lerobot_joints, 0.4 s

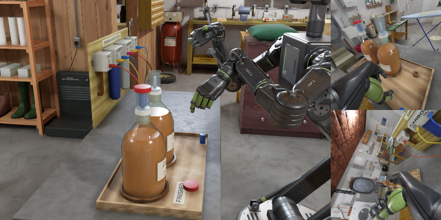R joints 44 22 1 119 -97 76 -82, 444 -85 411, -15 98 16, 93 19 -32, 96, tips 15 -12 123, 21 106 124, 4 106 125, -13 107 122, -28 104 102. L joints 68 49 -60 126 40 -107 115, 490 209 179, 30 -24 -92, -66 -75 -2, 24, tips 16 -20 124, 15 -74 125, 6 -43 74, -10 -40 66, -22 -39 59. Torso joints 345. Camera 600 1366 585, 0 -94 -34, -100 -1 1
{"right_j1.pos": 43.8, "right_j2.pos": 22.0, "right_j3.pos": 0.6, "right_j4.pos": 118.9, "right_j5.pos": -96.9, "right_j6.pos": 76.5, "right_j7.pos": -82.0, "right_grip.pos": 100, "right_thumb_x.pos": 14.9, "right_thumb_y.pos": -12.0, "right_thumb_z.pos": 123.1, "right_index_x.pos": 21.1, "right_index_y.pos": 105.6, "right_index_z.pos": 124.2, "right_middle_x.pos": 3.9, "right_middle_y.pos": 106.3, "right_middle_z.pos": 125.3, "right_ring_x.pos": -12.6, "right_ring_y.pos": 106.7, "right_ring_z.pos": 121.6, "right_little_x.pos": -28.2, "right_little_y.pos": 104.3, "right_little_z.pos": 102.2, "left_j1.pos": 68.4, "left_j2.pos": 48.7, "left_j3.pos": -60.2, "left_j4.pos": 126.2, "left_j5.pos": 40.2, "left_j6.pos": -107.1, "left_j7.pos": 114.9, "left_grip.pos": 25, "left_thumb_x.pos": 15.6, "left_thumb_y.pos": -19.5, "left_thumb_z.pos": 124.1, "left_index_x.pos": 14.7, "left_index_y.pos": -73.5, "left_index_z.pos": 125.4, "left_middle_x.pos": 6.4, "left_middle_y.pos": -43.3, "left_middle_z.pos": 74.1, "left_ring_x.pos": -9.6, "left_ring_y.pos": -40.3, "left_ring_z.pos": 65.6, "left_little_x.pos": -21.5, "left_little_y.pos": -38.7, "left_little_z.pos": 59.2, "t1.pos": 344.6}

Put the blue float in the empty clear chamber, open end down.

{"right_j1.pos": 43.6, "right_j2.pos": 22.0, "right_j3.pos": 0.7, "right_j4.pos": 119.0, "right_j5.pos": -96.9, "right_j6.pos": 76.4, "right_j7.pos": -82.1, "right_grip.pos": 100, "right_thumb_x.pos": 14.9, "right_thumb_y.pos": -12.0, "right_thumb_z.pos": 123.1, "right_index_x.pos": 21.1, "right_index_y.pos": 105.6, "right_index_z.pos": 124.3, "right_middle_x.pos": 3.9, "right_middle_y.pos": 106.3, "right_middle_z.pos": 125.3, "right_ring_x.pos": -12.6, "right_ring_y.pos": 106.7, "right_ring_z.pos": 121.6, "right_little_x.pos": -28.2, "right_little_y.pos": 104.3, "right_little_z.pos": 102.2, "left_j1.pos": 61.3, "left_j2.pos": 43.8, "left_j3.pos": -69.7, "left_j4.pos": 129.6, "left_j5.pos": 28.9, "left_j6.pos": -105.8, "left_j7.pos": 122.7, "left_grip.pos": 25, "left_thumb_x.pos": 15.5, "left_thumb_y.pos": -18.9, "left_thumb_z.pos": 124.1, "left_index_x.pos": 14.6, "left_index_y.pos": -73.3, "left_index_z.pos": 125.4, "left_middle_x.pos": 6.4, "left_middle_y.pos": -43.3, "left_middle_z.pos": 74.3, "left_ring_x.pos": -9.6, "left_ring_y.pos": -40.4, "left_ring_z.pos": 65.0, "left_little_x.pos": -21.0, "left_little_y.pos": -39.2, "left_little_z.pos": 59.3, "t1.pos": 345.3}
